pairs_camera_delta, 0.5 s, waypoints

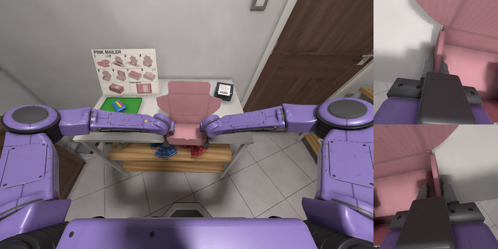R 113 25 712, 2 9 100, 100 4 -3, 36. L -105 19 721, 3 9 100, 100 4 -3, 14. Base. Head 0 52. Camera 610, 0 -61 -79

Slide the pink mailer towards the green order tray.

R: position x=-1 y=-43 z=-85 | L: position x=+1 y=-1 z=+2 rotation rx=+0.0 ry=-0.3 rz=-0.4 grip=-8
